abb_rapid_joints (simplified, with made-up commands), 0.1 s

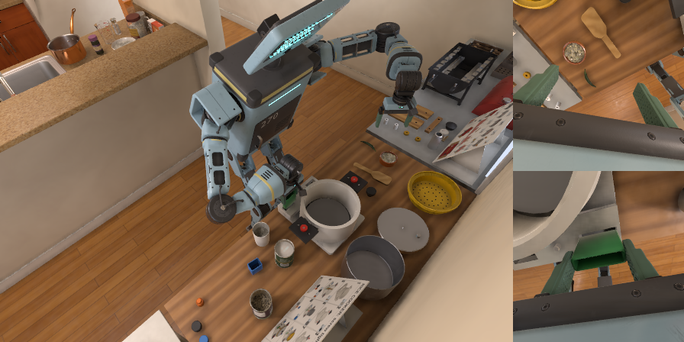R joints 76 40 -87 130 60 -92 88, 305 -138 117, 0 0 -100, 2 -100 0, 65. L joints 122 63 -100 112 97 -90 4, 439 322 310, 0 -1 -100, -71 -71 0, 105. Torso joints 474. Base. Camera 782 -665 1209, -49 37 -79, 67 74 -7
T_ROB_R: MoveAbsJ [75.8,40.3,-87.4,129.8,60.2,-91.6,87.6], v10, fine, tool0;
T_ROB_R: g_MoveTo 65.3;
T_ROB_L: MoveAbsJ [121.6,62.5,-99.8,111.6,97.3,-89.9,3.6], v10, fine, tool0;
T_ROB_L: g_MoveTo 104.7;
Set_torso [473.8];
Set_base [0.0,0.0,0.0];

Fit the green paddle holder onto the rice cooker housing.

T_ROB_R: MoveAbsJ [75.8,40.3,-88.8,129.1,59.2,-90.2,87.6], v60, fine, tool0;
T_ROB_R: g_MoveTo 55.3;
Set_base [0.0,-0.2,0.0];
